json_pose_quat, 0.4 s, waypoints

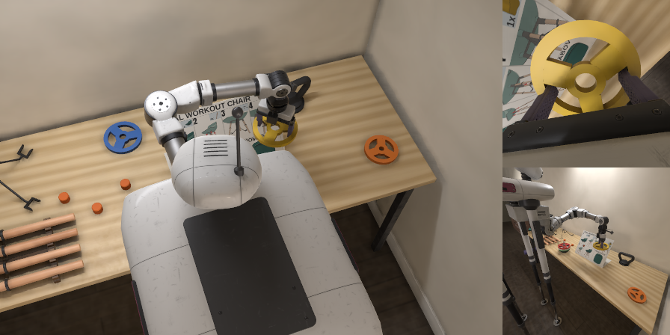R 591 -319 957, 2 -1 -100, -68 -73 0, 97. Base. Camera -388 144 2395, 50 -20 -84, -33 -94 2
{"arm": {"position": [0.591, -0.319, 0.957], "rotation": [0.002, 0.930, -0.368, 0.009], "gripper": 0.097}, "base": [0.000, 0.000, 0.000]}

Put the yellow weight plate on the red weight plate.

{"arm": {"position": [0.573, -0.226, 0.995], "rotation": [0.005, 0.931, -0.364, 0.007], "gripper": 0.110}}
